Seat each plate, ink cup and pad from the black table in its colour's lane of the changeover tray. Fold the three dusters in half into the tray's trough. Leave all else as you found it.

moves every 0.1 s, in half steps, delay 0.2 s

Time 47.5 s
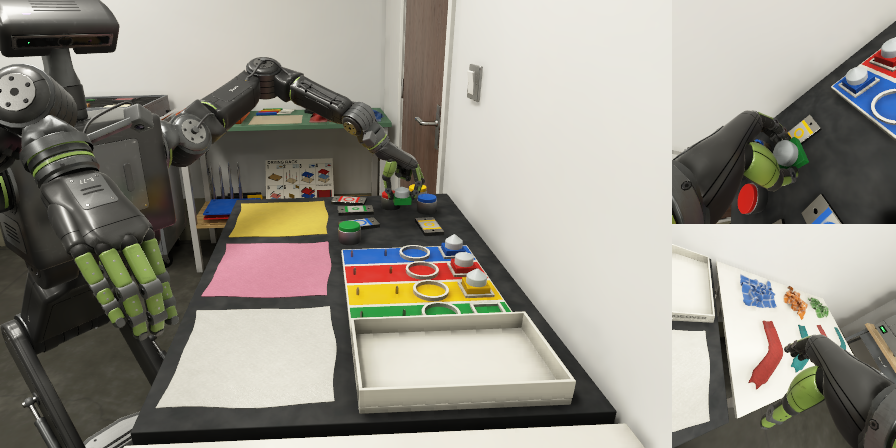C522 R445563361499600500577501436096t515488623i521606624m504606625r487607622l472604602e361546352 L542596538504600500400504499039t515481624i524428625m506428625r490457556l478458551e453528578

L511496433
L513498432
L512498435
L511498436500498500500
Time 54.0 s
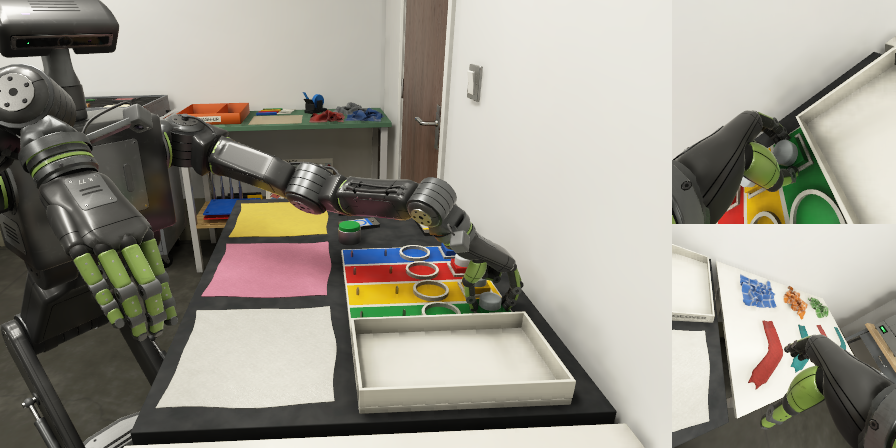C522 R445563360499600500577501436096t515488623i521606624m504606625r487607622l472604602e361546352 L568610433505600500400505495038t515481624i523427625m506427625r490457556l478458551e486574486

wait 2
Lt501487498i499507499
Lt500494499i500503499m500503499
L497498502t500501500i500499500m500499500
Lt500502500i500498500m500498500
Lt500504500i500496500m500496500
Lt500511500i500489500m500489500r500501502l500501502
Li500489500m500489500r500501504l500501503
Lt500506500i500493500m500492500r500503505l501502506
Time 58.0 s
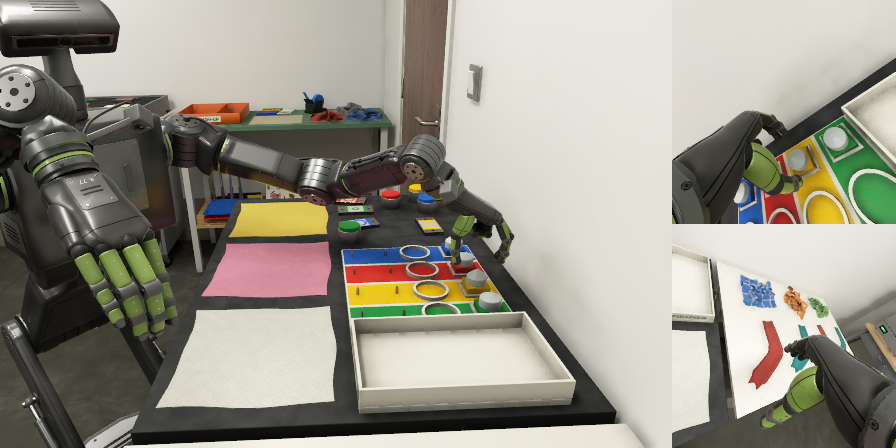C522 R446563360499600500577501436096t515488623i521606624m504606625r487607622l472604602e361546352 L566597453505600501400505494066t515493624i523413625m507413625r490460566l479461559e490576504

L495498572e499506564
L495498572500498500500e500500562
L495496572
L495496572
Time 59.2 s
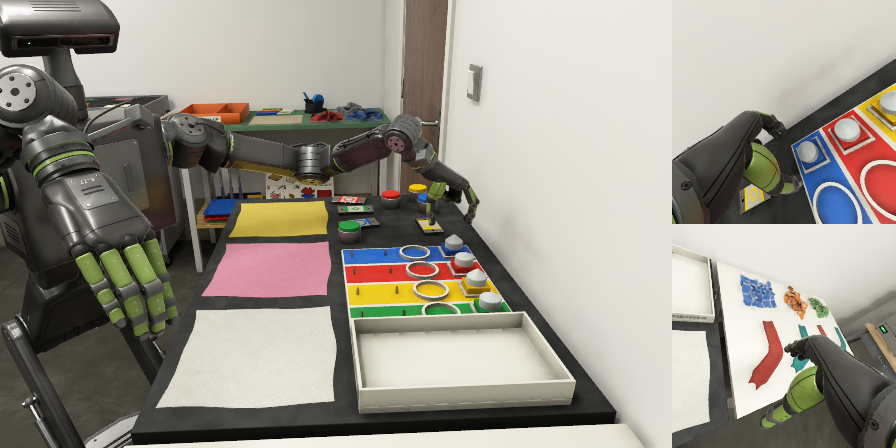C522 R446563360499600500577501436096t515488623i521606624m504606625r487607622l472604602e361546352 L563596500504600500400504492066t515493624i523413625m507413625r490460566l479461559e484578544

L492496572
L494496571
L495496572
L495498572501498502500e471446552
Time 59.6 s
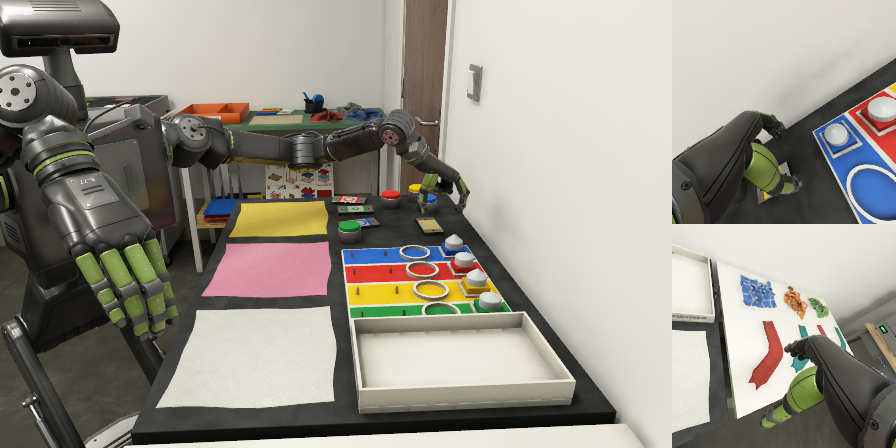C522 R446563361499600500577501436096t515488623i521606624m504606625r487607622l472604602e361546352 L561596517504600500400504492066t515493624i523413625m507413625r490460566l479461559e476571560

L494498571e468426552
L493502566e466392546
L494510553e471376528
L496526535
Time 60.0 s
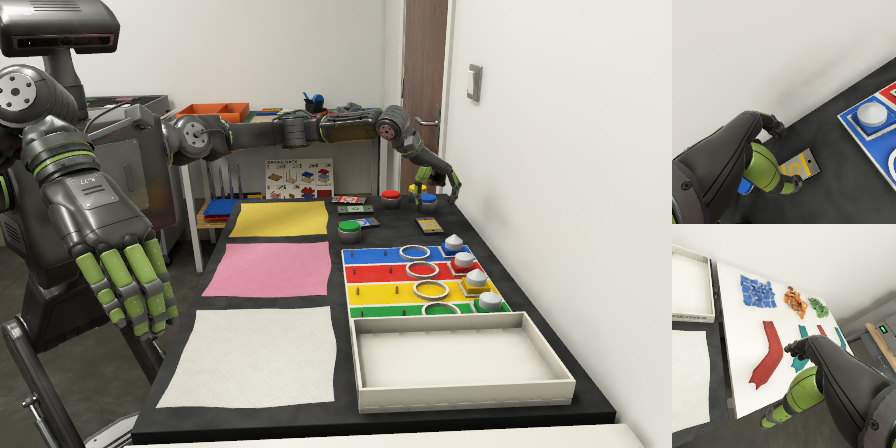C522 R446563361499600500577501436096t515488623i521606624m504606625r487607622l472604602e361546352 L561596531503600500400503491066t515493624i523413625m507413625r490460566l479461559e471561569

L497544520
L497554510
L498554504
L497542500
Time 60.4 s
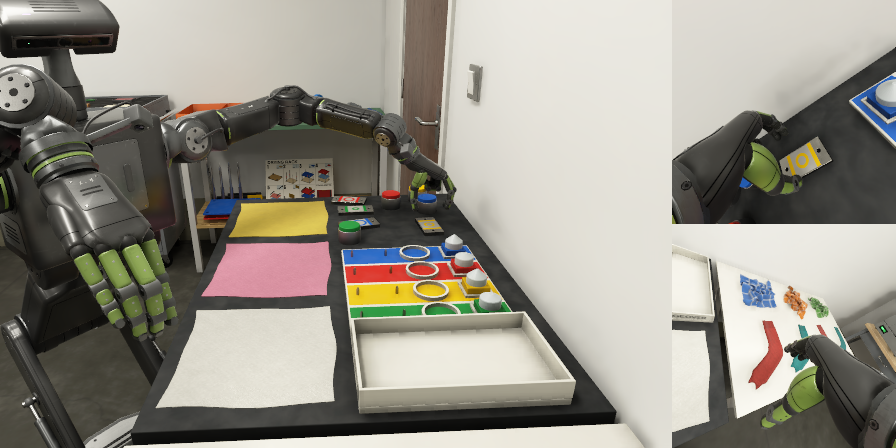C522 R446563360499600500577501436096t515488623i521606624m504606625r487607622l472604602e361546352 L560606538503600500400503491066t515493624i523413625m507413625r490460566l479461559e467546572

L497526500
L496510501
hold
L497496500
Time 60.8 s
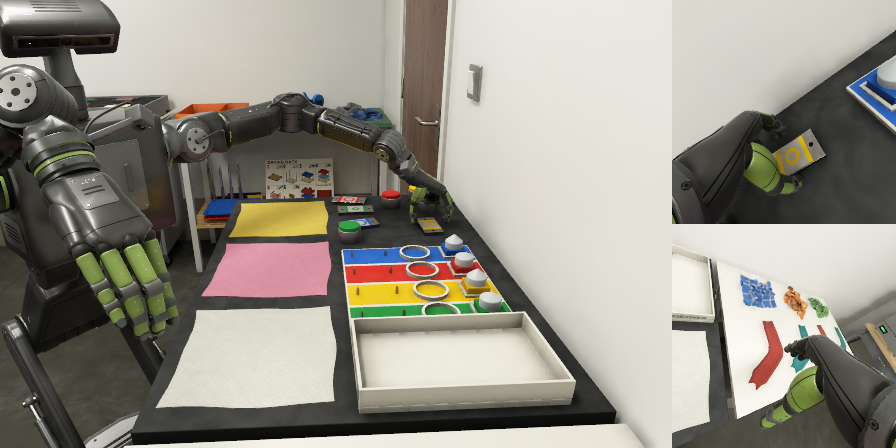C522 R446563360499600500577501436096t515488623i521606624m504606625r487607622l472604602e361546352 L560613538503600500400503491066t515493624i523413625m507413625r490460566l479461559e468549572

hold
L497498500
L496500498
L495502496
L496502498
L497502500
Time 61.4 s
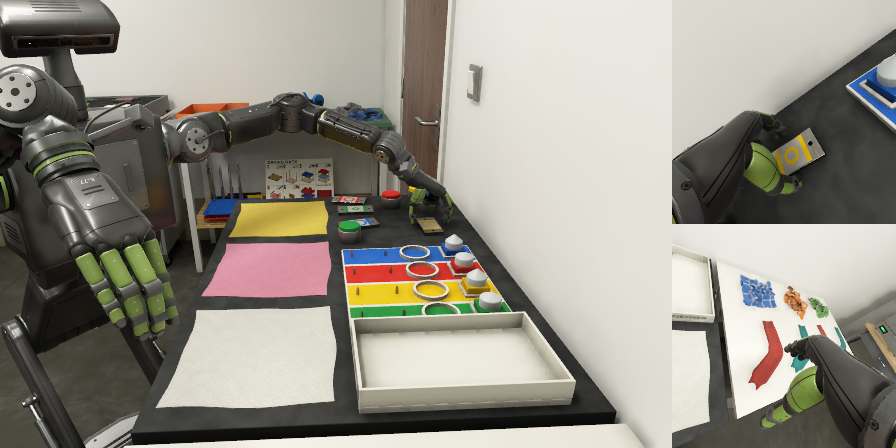C522 R446563360499600500577501436096t515488623i521606624m504606625r487607622l472604602e361546352 L560613538503600501400503491066t515493624i523413625m507413625r490460566l479461559e468549572

L497502500
L497502500
L497502500
L497502500
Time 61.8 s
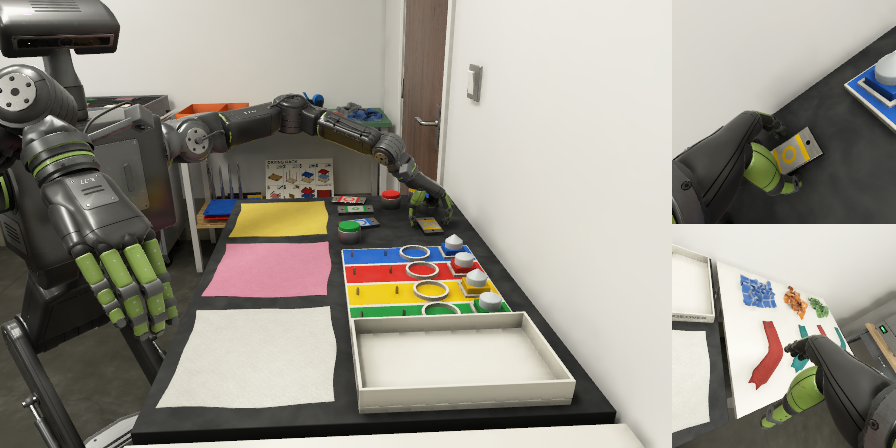C522 R446563360499600500577501436096t515488623i521606624m504606625r487607622l472604602e361546352 L560614537503600500400503491066t515493624i523413625m507413625r490460566l479461559e468550572

L497502500
L497496500
hold
hold
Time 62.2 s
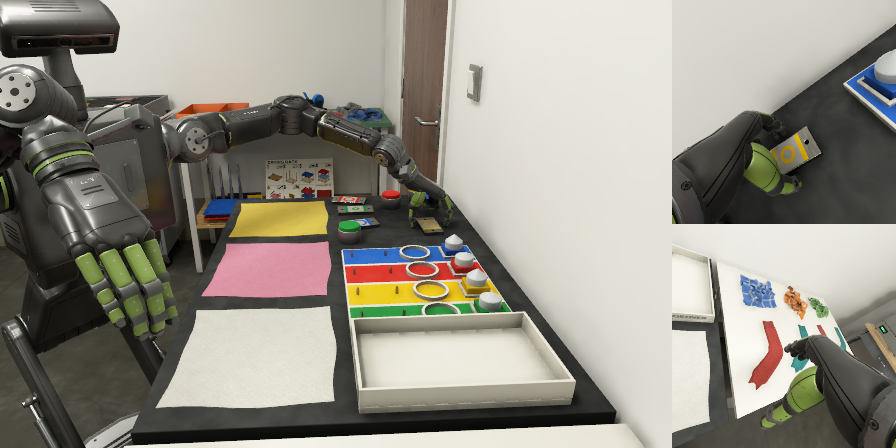C522 R446563360499600500577501436096t515488623i521606624m504606625r487607622l472604602e361546352 L560615537503600500400503491066t515493624i523413625m507413625r490460566l479461559e468550572

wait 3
Lt500494500i500505500m500505500
Li500506500
Lt500494500m500505500
Lt500495500i500505500m500505500
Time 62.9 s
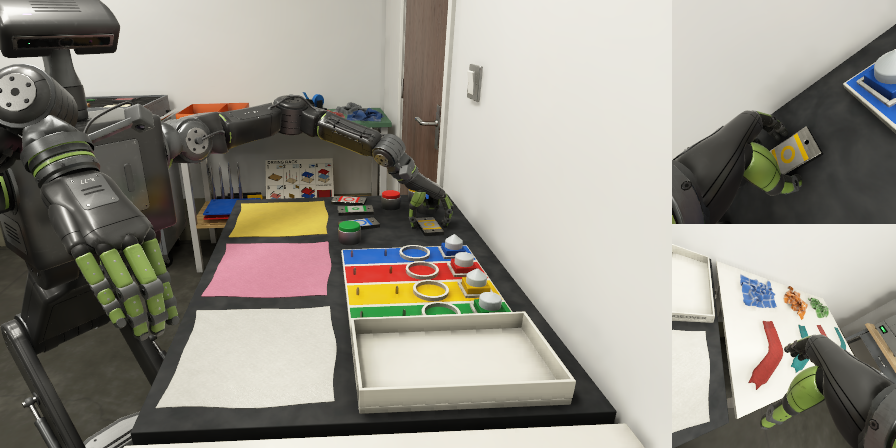C522 R446563360499600500577501436096t515488623i521606624m504606625r487607622l472604602e361546352 L560615537503600500400503491058t515490624i523417625m507416625r490460566l479461559e468550572

Lt500495500i500505500m500505500
Li500505500m500505500
Lt500496500i500505500m500505500
Lt500501500i500499500m500502500
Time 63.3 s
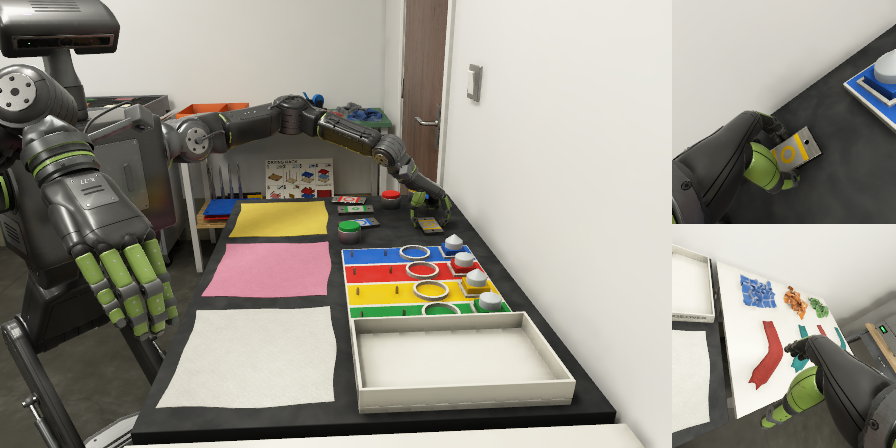C522 R446563360499600500577501436096t515488623i521606624m504606625r487607622l472604602e361546352 L560615537503600500400503491049t515485624i523422625m506421625r490460566l479461559e468550572

Lt500494500i500502500m500503500
L496498501t500486498i500506499m500506498r500500497l500500498
Lt501478496i499510498m499509497
Lt501480496r500500497l501500497
Lt501480496i499511498m499511497r500500497l501499497
Lr500500497
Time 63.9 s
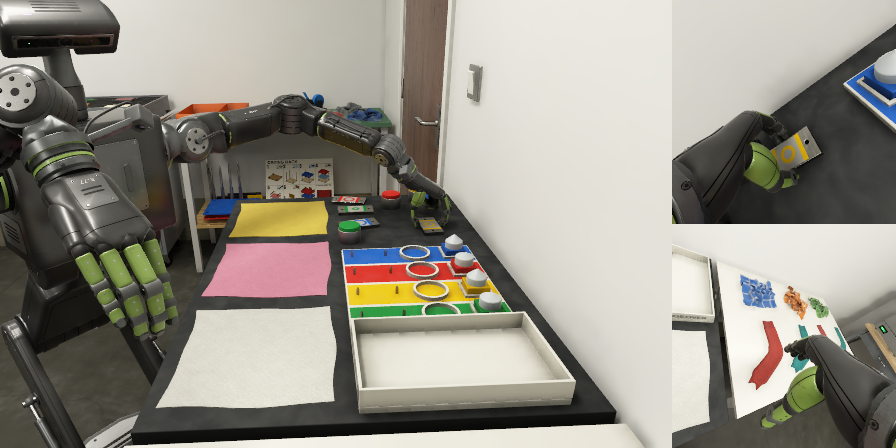C522 R446563360499600500577501436096t515488623i521606624m504606625r487607622l472604602e361546352 L560615537503600500400503491045t515483624i523423625m506423625r490460563l479461557e468550572

Lr500500497l500500498
L498496501i499511499r500500497l500500498
L498484501
L498466501r500499498l500499498
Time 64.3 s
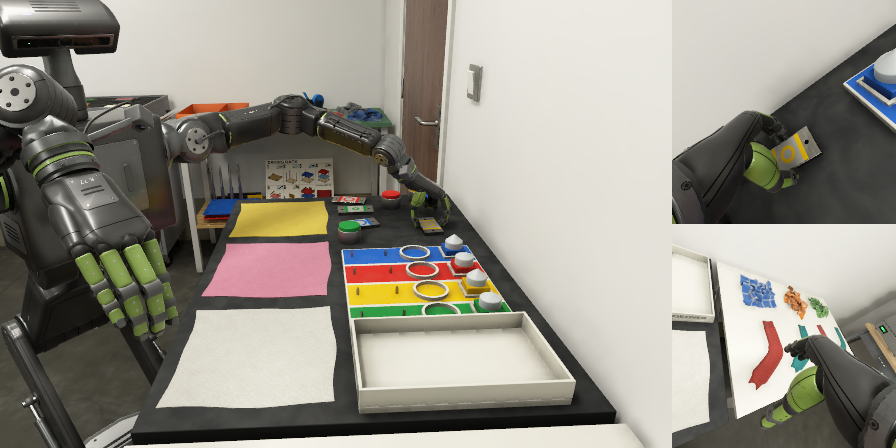C522 R446563360499600500577501436096t515488623i521606624m504606625r487607622l472604602e361546352 L560615537503600500400503491045t515483624i524423625m506423625r491460560l479460554e468550572

L499446498499500498500
L496432498
L494432495r499499499l500499498
L491442487500502500500
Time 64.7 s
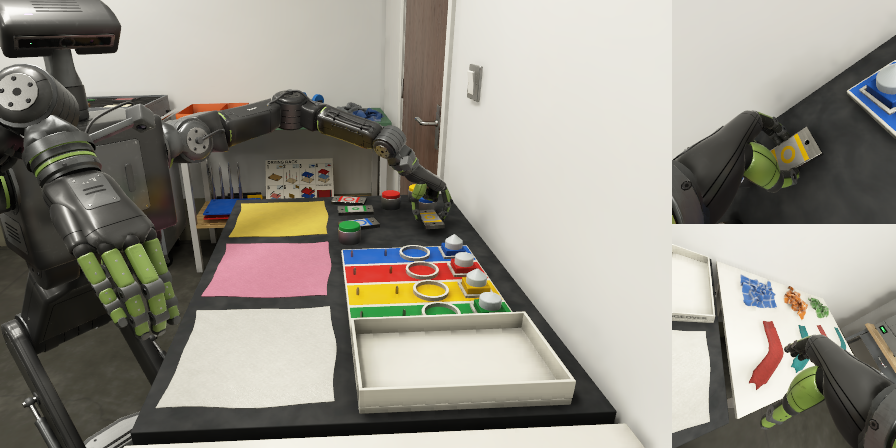C522 R446563361499600500577501436096t515488623i521606624m504606625r487607622l472604602e361546352 L560608537503600500400503491045t515483624i523424626m506424625r491460558l479459553e468547572

L484458474500512500500
L478474462500524500500m500510498r500499499
L474486453500530500500
L472492446500532500500
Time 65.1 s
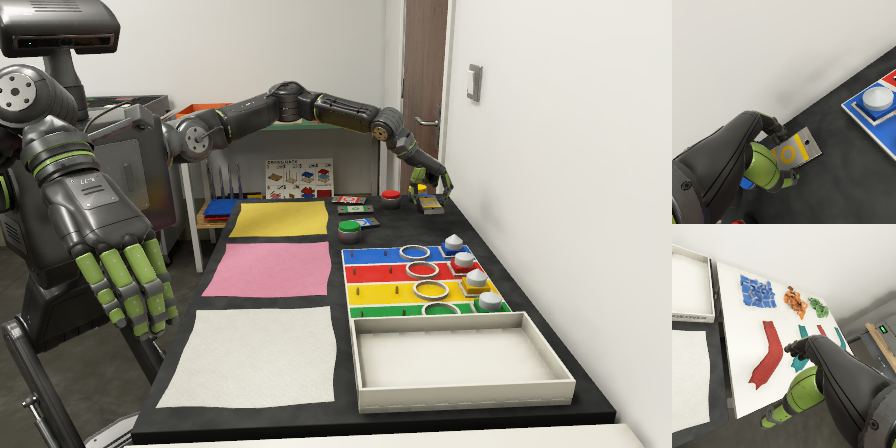C522 R446563360499600500577501436096t515488623i521606624m504606625r487607622l472604602e361546352 L558598533503600500400503497045t515483624i523424626m506424625r490459557l478459551e466542572

L469494443499530498500r500498499
L468494444499530498500
L468494444500530500500
L469494443498532501500
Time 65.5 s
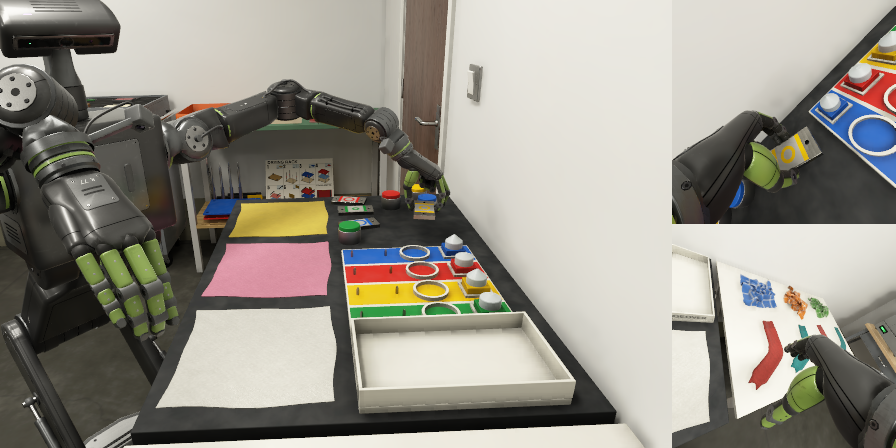C522 R446563360499600500577501436096t515488623i521606624m504606625r487607622l472604602e361546352 L552598521504600499402504520045t515483624i523424626m506424625r490457556l478459551e466541573

L469496443498532501500
L469494443500530500500
L471494445500530500500
L469494446498530501500
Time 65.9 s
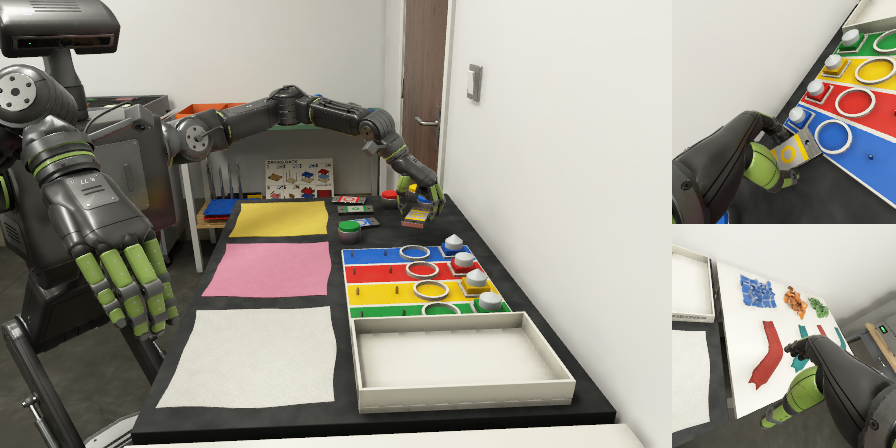C522 R446563360499600500577501436096t515488623i521606624m504606625r487607622l472604602e361546352 L546597508503600499411503545045t515483624i523424626m506424625r490457556l478459551e468547572

L469496446497530500500
L469494443499530498500
L469494443500530500500
L469494443500532500500
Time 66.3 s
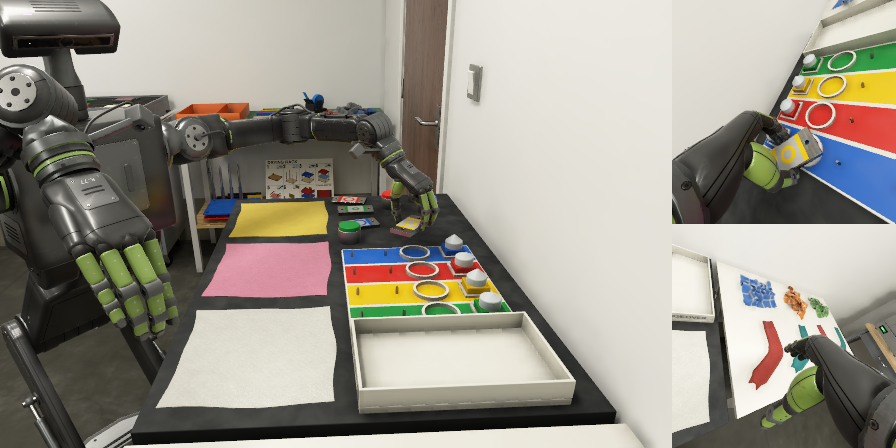C522 R446563360499600500577501436096t515488623i521606624m504606625r487607622l472604602e361546352 L541598497503600498421504562045t515483624i523424626m506424625r490457556l478459551e470557570

L471496445500532500500
L468494444500530500500
L468494444500530500500
L469494443500530500500
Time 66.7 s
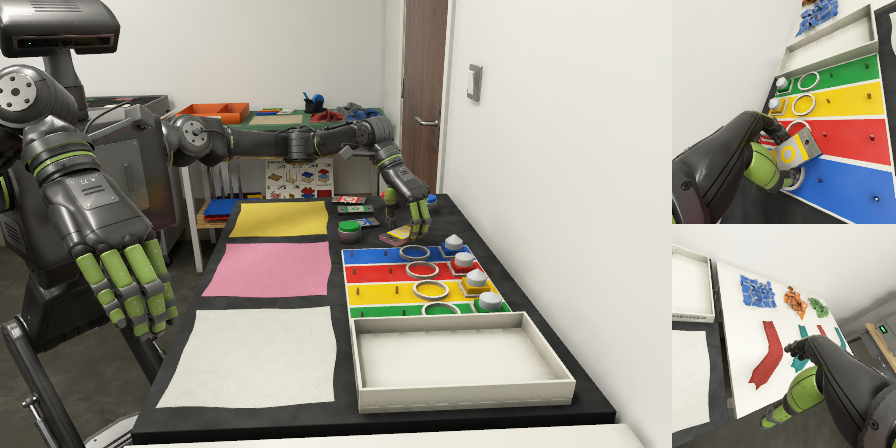C522 R446563360499600500577501436096t515488623i521606624m504606625r487607622l472604602e361546352 L534597483502600497440504580045t515483624i523424626m506424625r490457556l478459551e475572561

L469496443498530501500
L469496446498530501500
L469494446500530500500
L469494443499530498500
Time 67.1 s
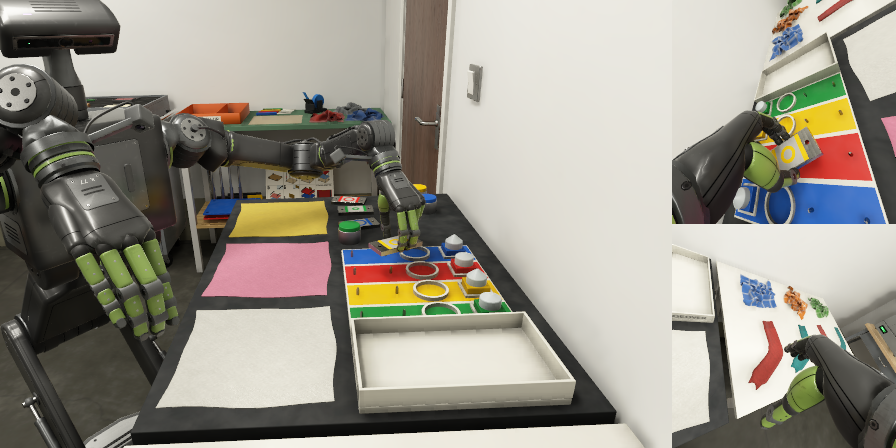C522 R446563360499600500577501436096t515488623i521606624m504606625r487607622l472604602e361546352 L528597471501600497460504592045t515483624i523424626m506424625r490457556l478459551e480578552

L469496443499530498500
L468496444500532500500
L471498449500530500500
L475504454500528500500
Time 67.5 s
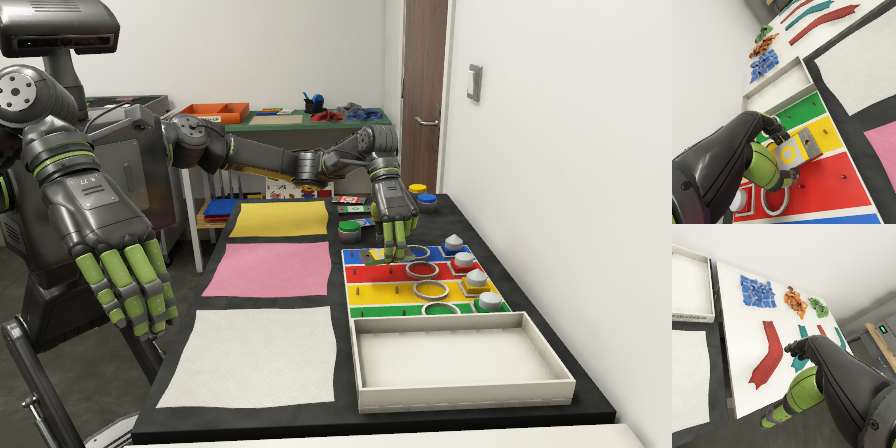C522 R446563360499600500577501436096t515488623i521606624m504606625r487607622l472604602e361546352 L522597458501600496483504598045t515483624i523424626m506424625r490457556l478459551e484582541

L481518470498518501500
L490532485
L495534496
L497524500
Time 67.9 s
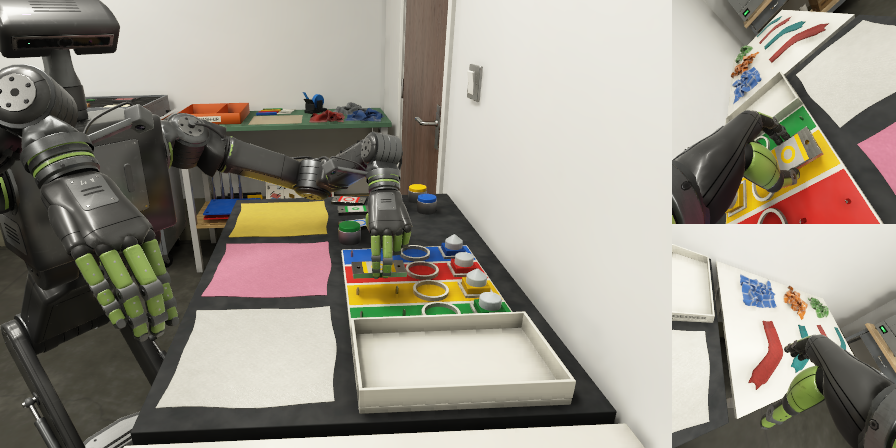C522 R446563360499600500577501436096t515488623i521606624m504606625r487607622l472604602e361546352 L519602451500600496497504600045t515483624i523424626m506424625r490457556l478459551e484585535

L498510501
hold
L497496500
hold
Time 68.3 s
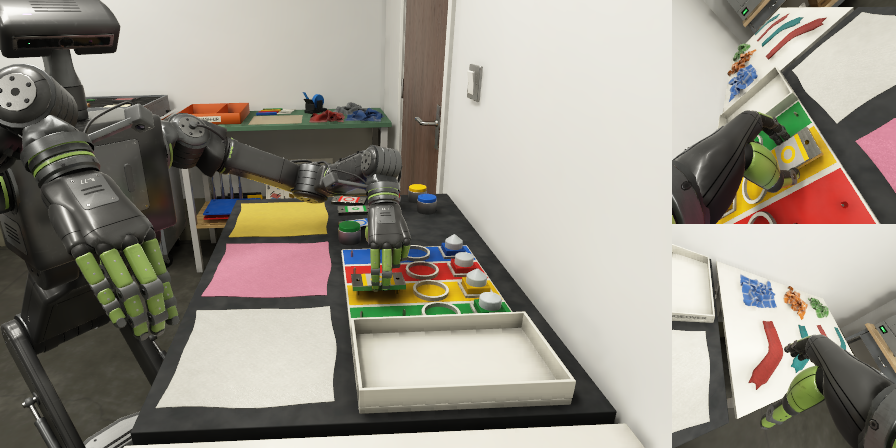C522 R446563360499600500577501436096t515488623i521606624m504606625r487607622l472604602e361546352 L519606451500600496496504600045t515483624i523424626m506424625r490457556l478459551e483586536

hold
L496498501
L497500500
L497502500502500499500
L497502500
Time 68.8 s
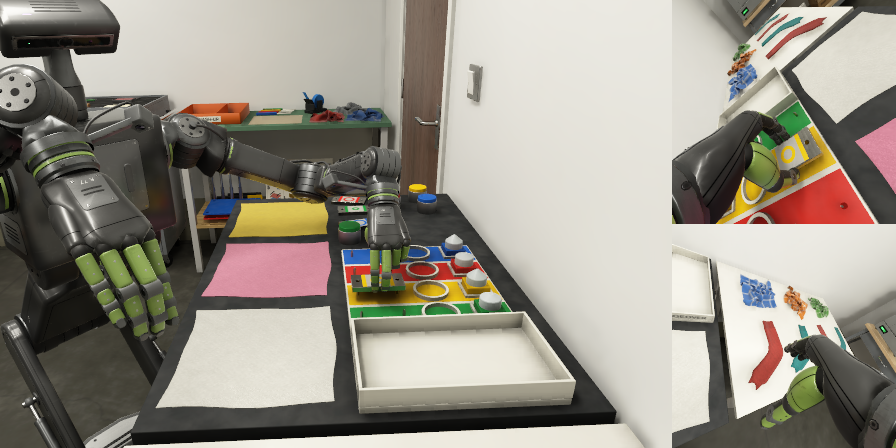C522 R446563360499600500577501436096t515488623i521606624m504606625r487607622l472604602e361546352 L519607451500600496496504600045t515483624i523424626m506424625r490457556l478459551e483587536

L497502500
L497504500
L496504501
L497504502
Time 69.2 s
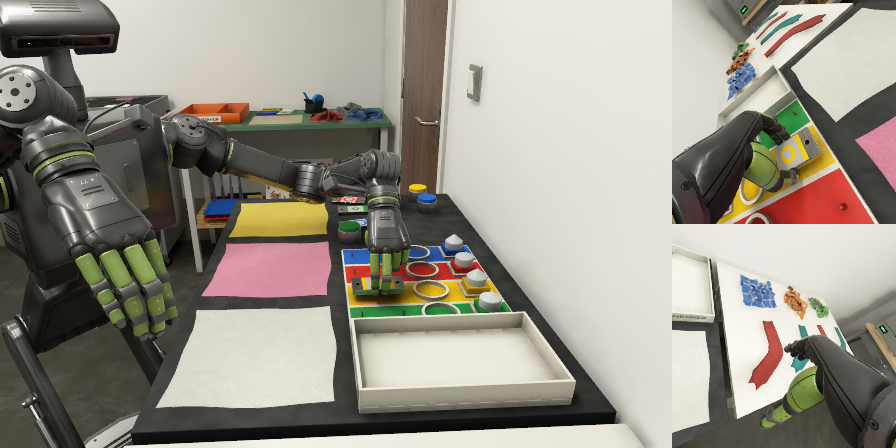C522 R446563360499600500577501436096t515488623i521606624m504606625r487607622l472604602e361546352 L519608451501600497496503600045t515483624i523424626m506424625r490457556l478459551e483587536

L498502501
L498502501
L497502500
L497502500
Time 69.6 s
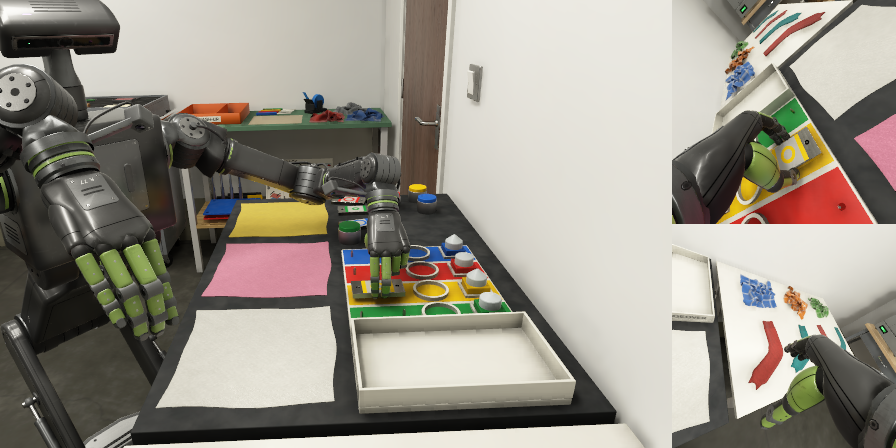C522 R446563360499600500577501436096t515488623i521606624m504606625r487607622l472604602e361546352 L519610451500600497496503600045t515483624i523424626m506424625r490457556l478459551e483588536

L497504500
L497504500
hold
hold
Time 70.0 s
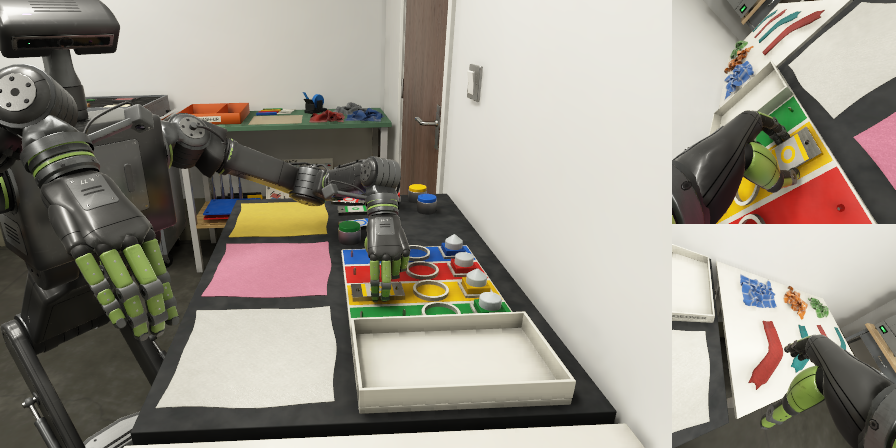C522 R446563360499600500577501436096t515488623i521606624m504606625r487607622l472604602e361546352 L519612451501600496496504600045t515483624i523424626m506424625r490457556l478459551e482589536

L497496500
hold
hold
L498496501
L497494500
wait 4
L498498501t500490499i500505499m500505499
Lt500499500i500501500m500501500
Lt500502500i500498500m500498500
Lt500504500i500496500m500496500
Lt500508500i500491500m500491500r500501502l500501501
Lr500504504l500502505
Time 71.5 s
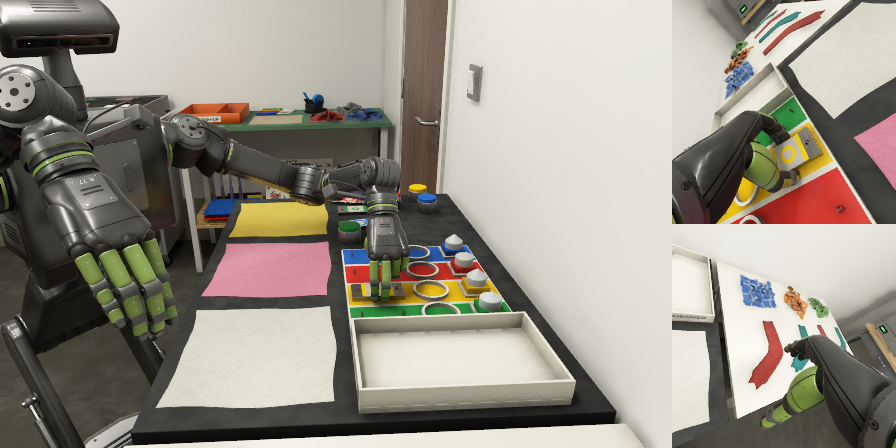C522 R445563360499600500577501436096t515488623i521606624m504606625r487607622l472604602e361546352 L519612450501600496496504600049t515486624i524422626m506422626r490457556l478459551e482588536

Lt500504500i500495500m500495500r500501505l500501504
Li500499500r500503505l500501503
Lr500500506l501501504
Ll501501504
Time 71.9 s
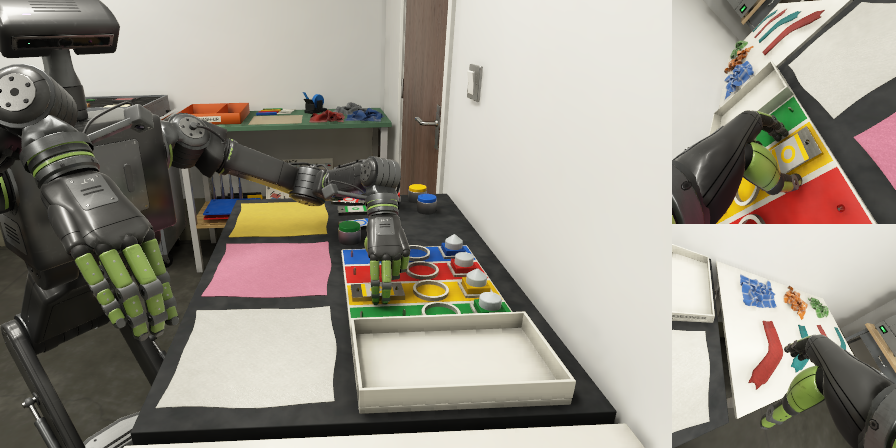C522 R446563360499600500577501436096t515488623i521606624m504606625r487607622l472604602e361546352 L519612450501600497496503600063t515492624i524414626m506414626r490459559l478460554e482588536

Ll501500504
Lr500500502
L497494500
L498486501
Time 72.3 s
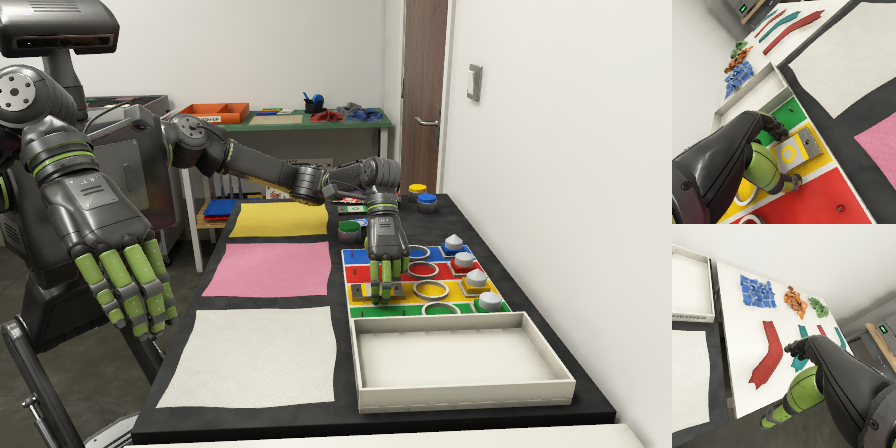C522 R446563360499600500577501436096t515488623i521606624m504606625r487607622l472604602e361546352 L519612450501600497496503600063t515492624i524414626m506414626r490460565l479461559e482588536

L498474501
L498464501
L497458500
L498454501
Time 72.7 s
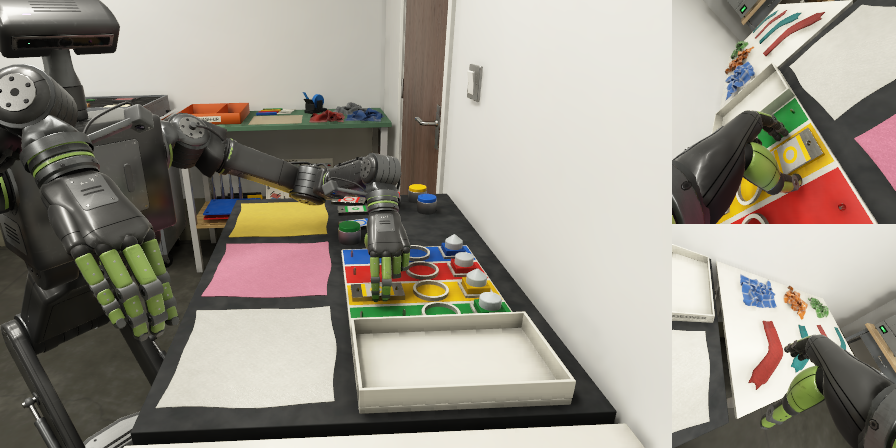C522 R446563360499600500577501436096t515488623i521606624m504606625r487607622l472604602e361546352 L519608450501600496496504600063t515492624i524414626m506414626r490460566l479461560e483587535

L498460501
L498470501
L497482500
hold
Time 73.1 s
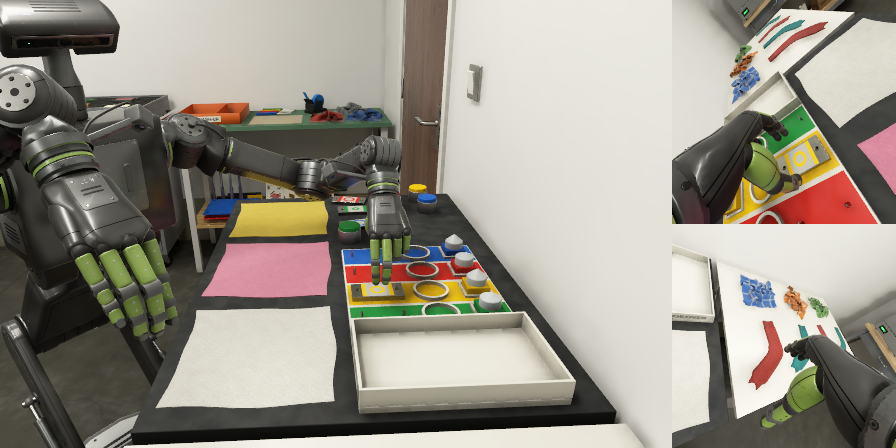C522 R446563360499600500577501436096t515488623i521606624m504606625r487607622l472604602e361546352 L519600451501600497496503600063t515492624i524414626m506414626r490460566l479461560e485584534

hold
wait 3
L498500501
hold
hold
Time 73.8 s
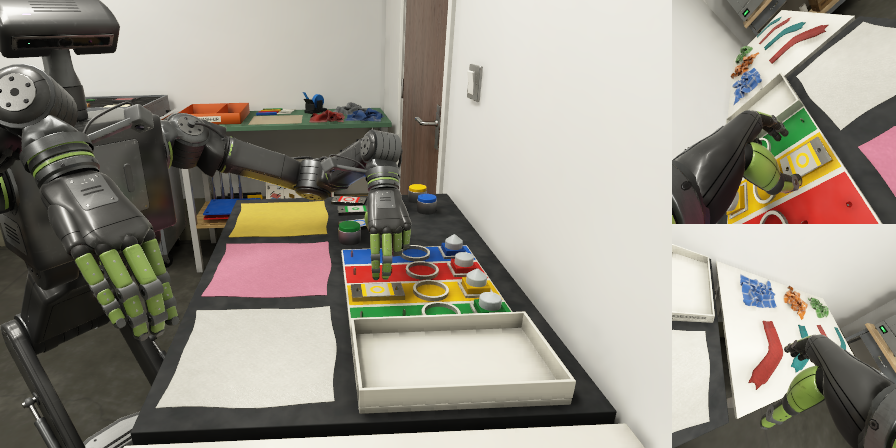C522 R446563360499600500577501436096t515488623i521606624m504606625r487607622l472604602e361546352 L519599450501600497496503600063t515492624i524414626m506414626r490460566l479461560e485584534

hold
L497496517t500501500i500499500m500499500
L497496537500498500500
L495496552499496498500
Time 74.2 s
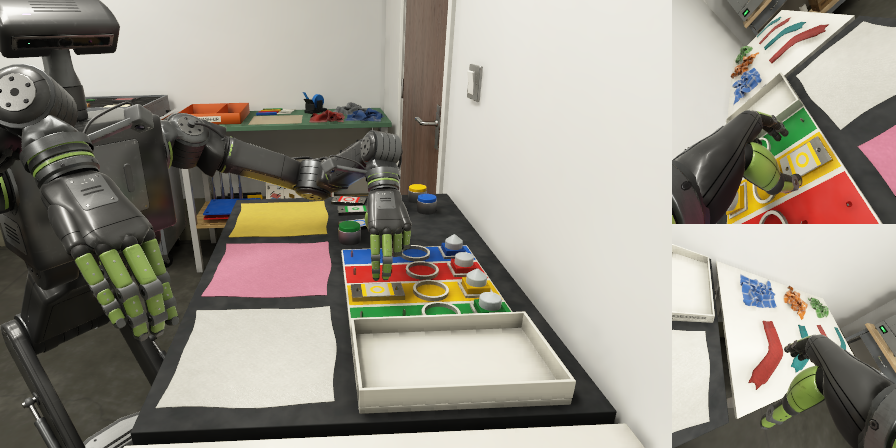C522 R446563360499600500577501436096t515488623i521606624m504606625r487607622l472604602e361546352 L519599452500600497496503600063t515492624i524414626m506414626r490460566l479461560e485584535

L497498561500494500500
L496496567
L495496570500496500500
L495498572500494500500
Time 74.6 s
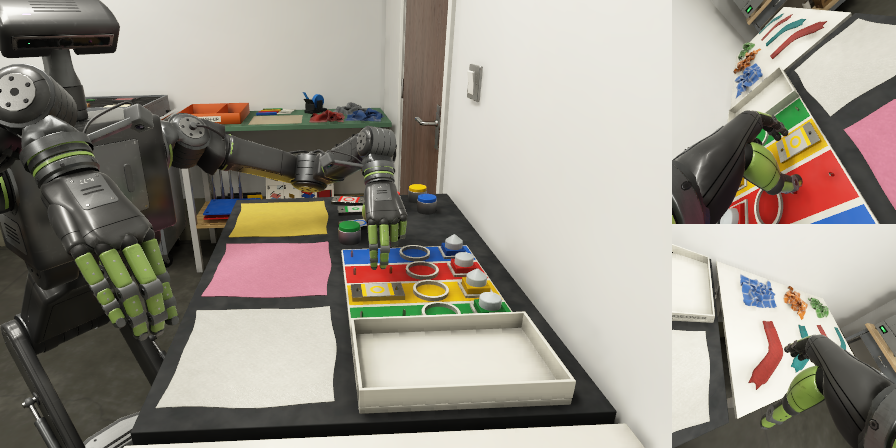C522 R446562361499600500577501436096t515488623i521606624m504606625r487607622l472604602e361546352 L518599465501600496493504600064t515493624i524414626m506413626r490460566l479461560e481581547

L496498574500494500500
L496496574500494500500
L497496571e463420573
L496496557501496502500e469428554
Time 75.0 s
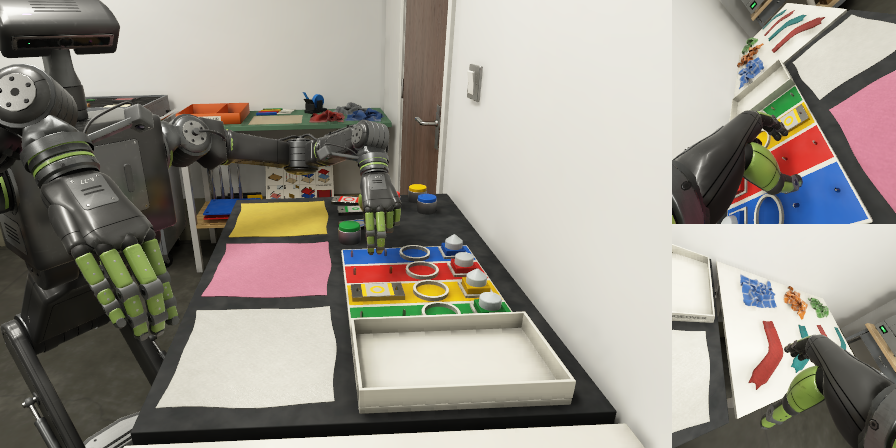C522 R446563361499600500577501436096t515488623i521606624m504606625r487607622l472604602e361546352 L518599480501600496488504599064t515493624i524414626m506413626r490460566l479461560e473572564

L496496540e480474527
L494500533e482524513
L497500537500498500500e480546509
L496496550500496500500
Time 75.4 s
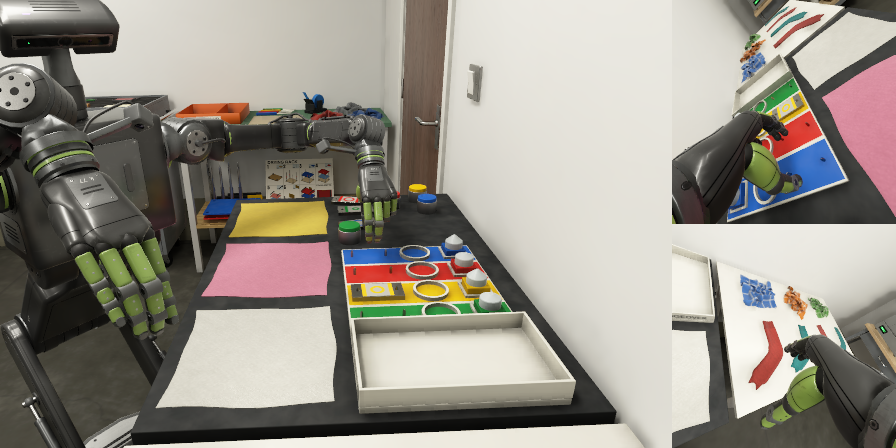C522 R446563360499600500577501436096t515488623i521606624m504606625r487607622l472604602e361546352 L517598490501600496487504599065t515493624i524414626m506413626r490460566l479461560e468566571

L495496565502494499500
L495496572503494500500
L495498572501496502500
L495498572501496502500
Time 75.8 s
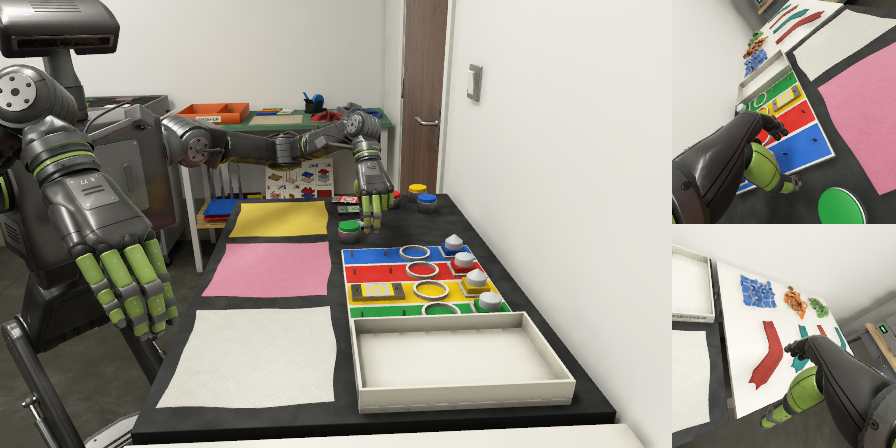C522 R446562361499600500577501436096t515488623i521606624m504606625r487607622l472604602e361546352 L516598503501600496483504598065t515493624i524413626m506413626r490460566l479461560e461579573

L495498572503494500500
L495496570503494500500
L495496570
L495496570503496500500
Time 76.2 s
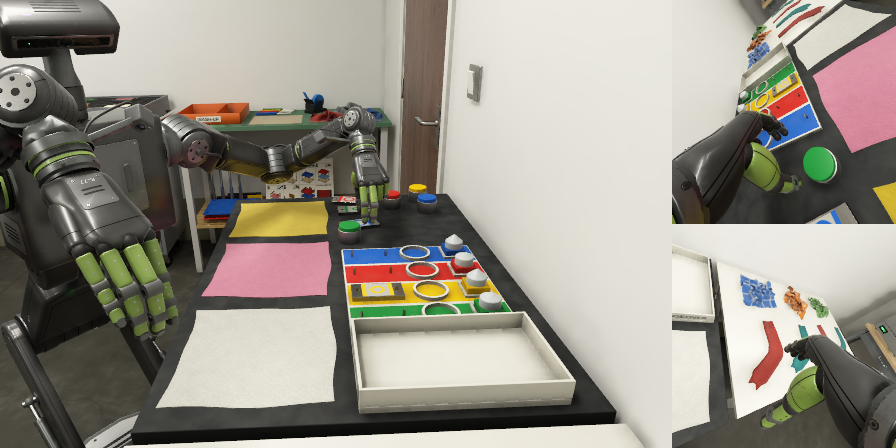C522 R446563361499600500577501436096t515488623i521606624m504606625r487607622l472604602e361546352 L515598519501600496479504598065t515493624i524413626m506413626r490460566l479461560e454587574

L495496570503494500500
L495498570500494500500
L496504564500496500500e479498512
L496520550e478498513
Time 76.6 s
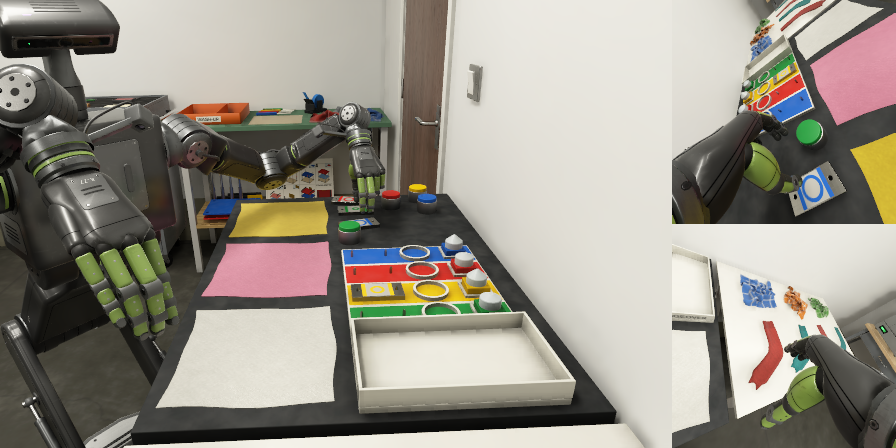C522 R446563361499600500577501436096t515488623i521606624m504606625r487607622l472604602e361546352 L515598533501600496475504597065t515493624i524413626m506413626r490460566l479461560e451589574

L498536531
L498548514
L500552503
L499544498
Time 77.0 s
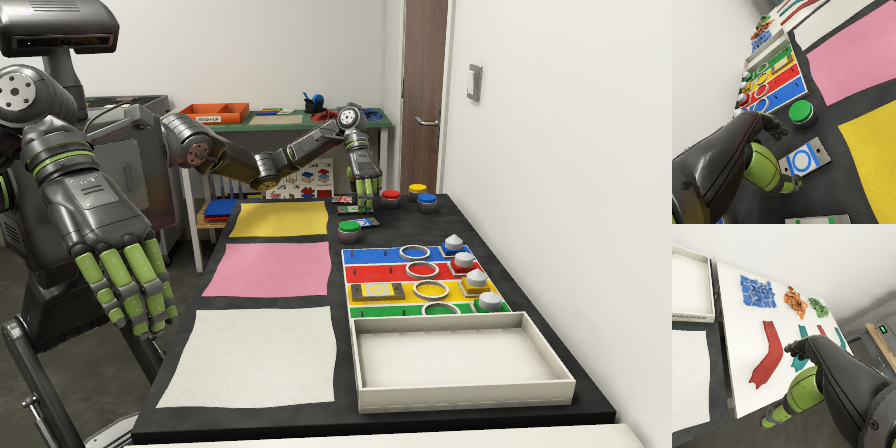C522 R445563361499600500577501436096t515488623i521606624m504606625r487607622l472604602e361546352 L514606543501600496474504596065t515493624i524413626m506413626r490460566l479461560e445592576

L499530498500498500500
L497516500
hold
hold
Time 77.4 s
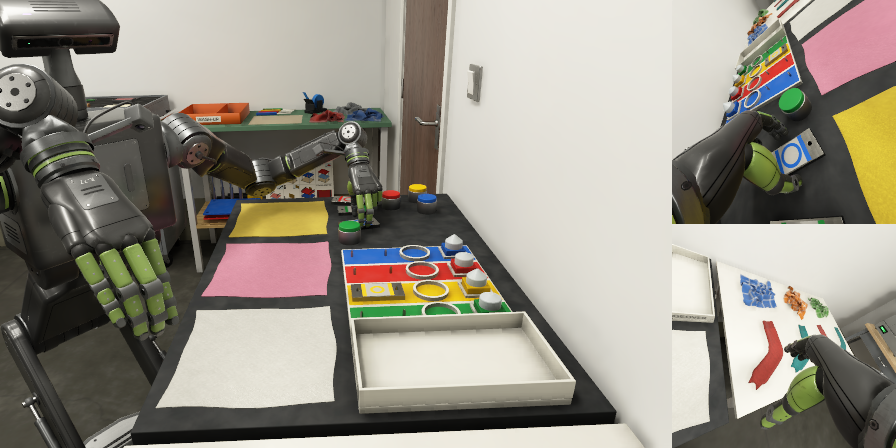C522 R446563361499600500577501436096t515488623i521606624m504606625r487607622l472604602e361546352 L514613543501600496473504596065t515493624i524413626m506413626r490460566l479461560e443595575

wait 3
L499498498
L499502498
L499504498
hold
L497502500
